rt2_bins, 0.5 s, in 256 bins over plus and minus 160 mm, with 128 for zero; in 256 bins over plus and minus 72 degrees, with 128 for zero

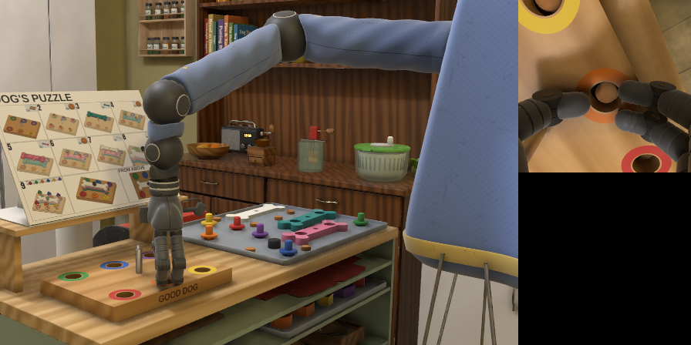R 651 207 918, 0 -1 -100, -81 58 -1, 24, tips 0 -25 159, 15 22 160, -15 21 160. Base. Camera -245 1116 1338, 58 -80 -15, -81 -59 1

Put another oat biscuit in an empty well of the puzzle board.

0 130 120 139 128 128 128 202 128 128 128 128 128 128 128 128 128 128 128 128
